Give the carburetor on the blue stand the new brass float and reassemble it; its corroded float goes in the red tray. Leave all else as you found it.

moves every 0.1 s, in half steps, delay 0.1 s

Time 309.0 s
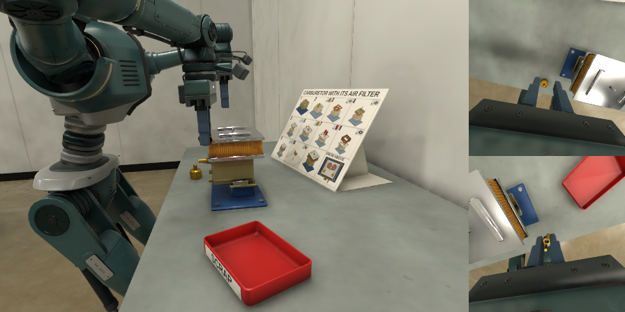C515 R485532391500600501492501400013e453469325 L494518471500600501513501401027e473465546

R470570429500526500500 L518498392500506500500e537490400
R470572429500526500500 L518498395499506498500e528492402
R472572428499528498500 L515502405499506498500
R472570428499528498500 L512510436
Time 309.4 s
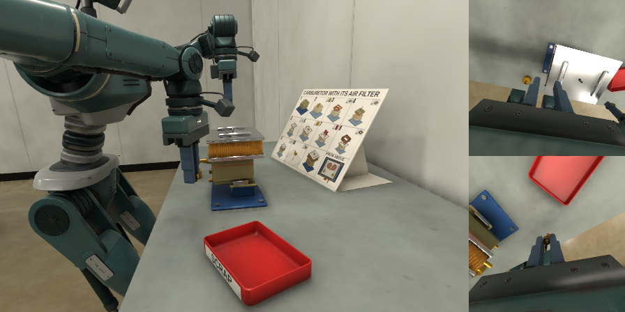C515 R478547375500600501472501404013e435480317 L497518448500600501509501400027e481463524

R472570428500528500500 L506518467
R473568432500528500500 L502518490
R475566438498528501500 L502512496
R482562456498518501500 L500506497
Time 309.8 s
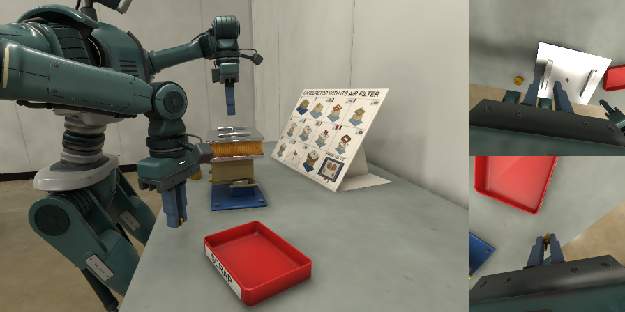C515 R471564359500600501451501413013e415485315 L498521441500600500508500400027e483465515

R490556475e500492497 L500504497
R497540490e514492499
R500524497e514494499
R501510502e510496500
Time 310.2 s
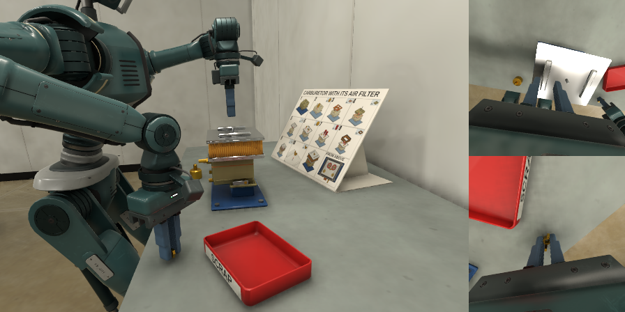C515 R470573355500600500448500414013e416484315 L499521441501600500508500400027e483465514

Re502498499
hold
R500500500
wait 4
L497498500
hold
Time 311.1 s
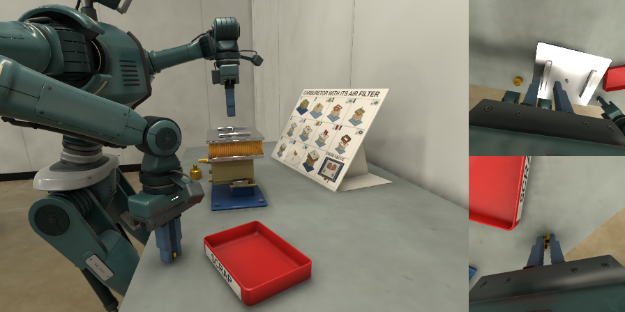C515 R470573355500600500448500414013e417484315 L499521441501600500508500400027e483465514

hold
hold
R500502500 L498518501501498502500
R500504500500500500517 L498536504500498503500
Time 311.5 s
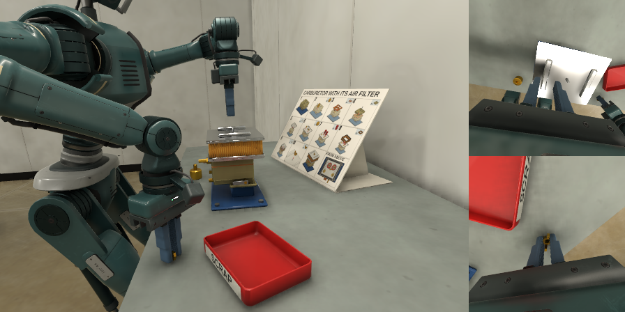C515 R470573355500600500448500414013e417484315 L498521441501600500508500400027e483465514

L498544504
R500500500 L500540503498498501472
L500526500
L500514500500500500500
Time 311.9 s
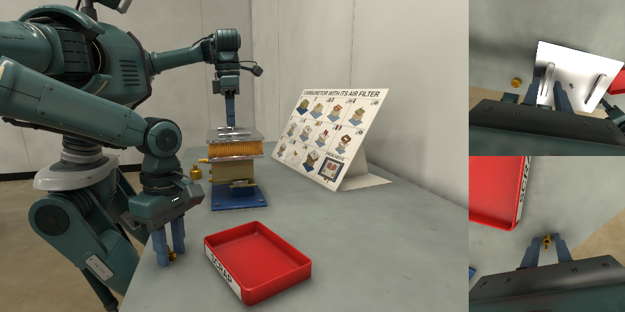C515 R470574355500600500448500414030e417484315 L498530442499600500509500400020e484470515

hold
R500496500
R500480500
R501460502500500500496
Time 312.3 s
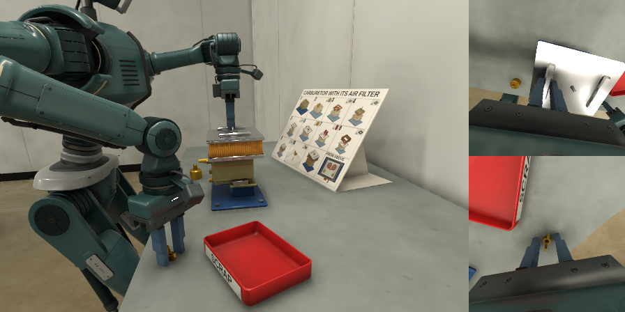C515 R470573355500600500448500414030e417484315 L498530442499600500509500400013e484470515

R506442511500496500500
R515434524500492500500 L500500500
R527434545500486500500 L500482500
R536436563500478500500 L498460501
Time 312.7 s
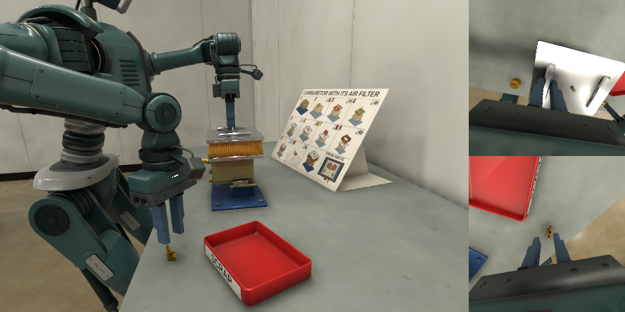C515 R472561359500600500452500413026e417484315 L498530442499600500509500400013e484469515

R542436574500474500500 L498440510
R542436577500474500500 L497440528
R542436577500474500500 L496462558
R543436578500472500500 L494492588
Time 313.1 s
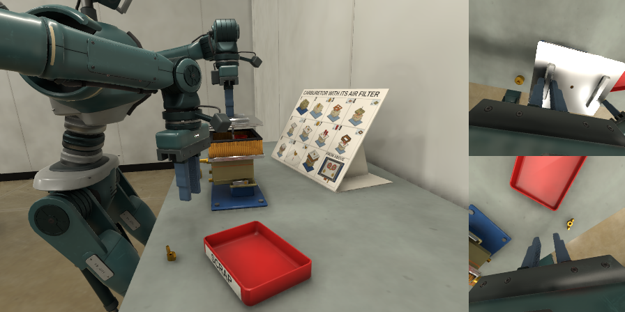C515 R480549372500600500466500406026e431482316 L497520444499600500509501400013e483465518

R546436579500472500500 L491510608
R545436580500474500500e595460544 L490516614e462508606
R543440578500474500500 L490520611
R545444577500472500500 L491526606
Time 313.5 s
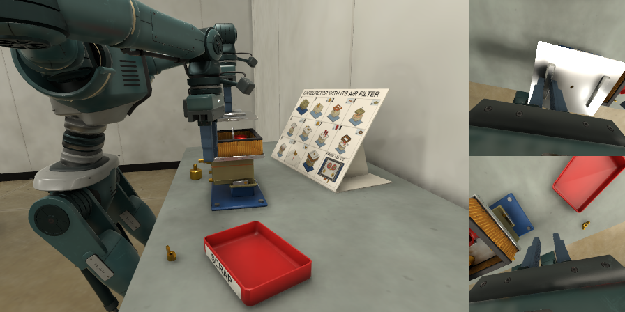C515 R489535389500600500485500401026e452475324 L496521465499600500509500400013e477466538

R547456580503474500500 L491546600
R543474578503478500500 L494564588
R529496554500486500500 L493582573
R516512529500492500500 L495592561e464540545
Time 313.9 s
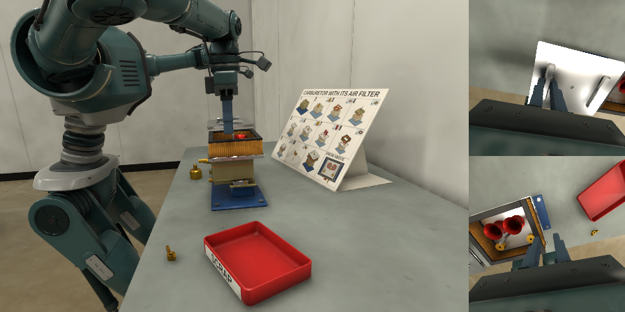C515 R499525405500600501504501400026e469469336 L494530486499600500509500400013e467472556

R508516509 L495596553
R503512503 L496596552
R501506502 L496596552
L496592549
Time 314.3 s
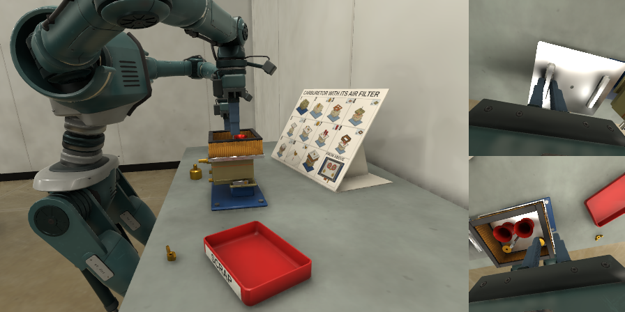C515 R501528409500600501507501400026e473470340 L493551498499600501509501400013e460481564

R500502500 L496582537
L498566520
R500500500 L501544507
L500526500
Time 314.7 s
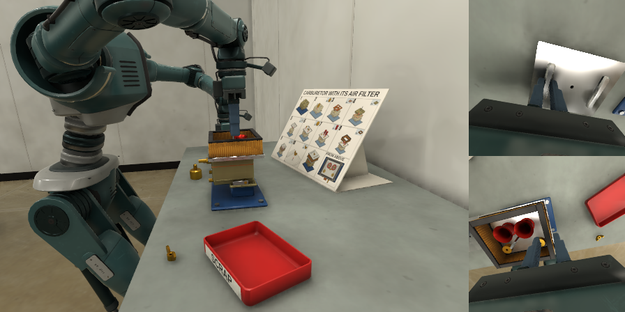C515 R501528410500600501507501400026e473470340 L492568506499600501509501400013e456489567

L500510500
hold
L500502500
hold
R500502500
R500516500
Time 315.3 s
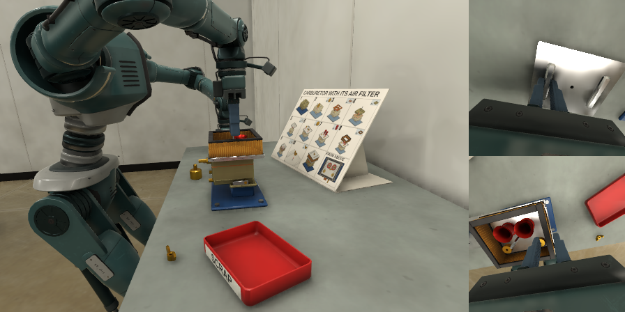C515 R501528410500600501507501400026e473470340 L492572507499600501509501400013e456491566

R502530499
R502538499e503508500
R500536500500498500483
R500524500
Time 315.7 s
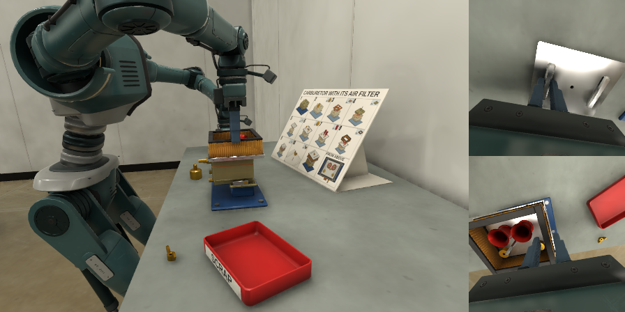C515 R501534409500600501507501400026e473472340 L492572507499600501509501400013e456490566

R500512500 L500502500499500498515
hold
L500500500
R500502500
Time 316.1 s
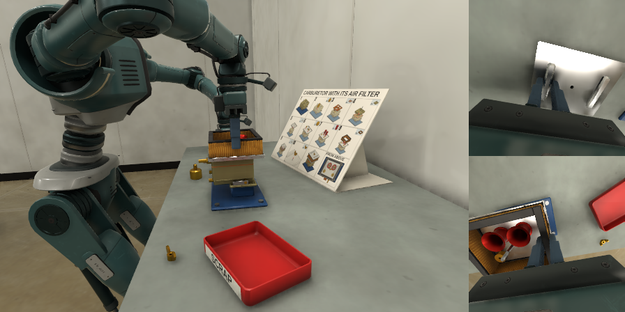C515 R501536409500600501508501400012e473472340 L492572507499600500509500400022e456490567

R500502500500500500497
R500502500500500500497
R500498500500500500497 L500496500
R500482500500500500497 L500480497
R500460500 L499460493500502500503
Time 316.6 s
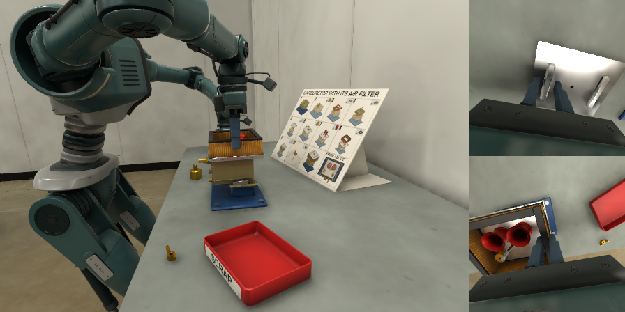C515 R501536409500600501508501400012e473472340 L492571507500600500509500400028e456490567

R502440499 L499446477500510500500
R506430495502502499500 L497444456501522502500
R519434476500508500500 L499446429501534502500e546476462
R536444452500516500500 L498448409500542500500e560474443
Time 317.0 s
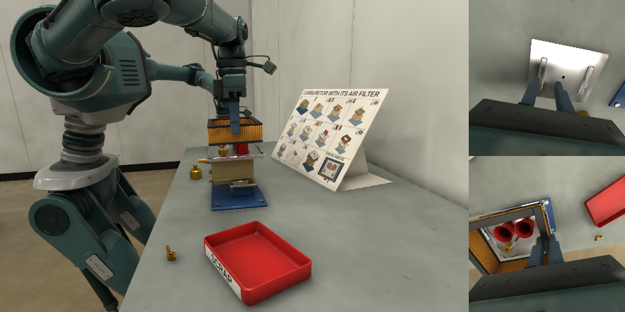C515 R502524409500600501507501400012e471467339 L492560500499600500498500400031e461485563

R551464433500524500500 L497450402500546500500e562474434
R559484421500526500500 L497450402500546500500
R559514421500528500500 L497450404500546500500
R558542422500530500500e482516481 L497450402500546500500
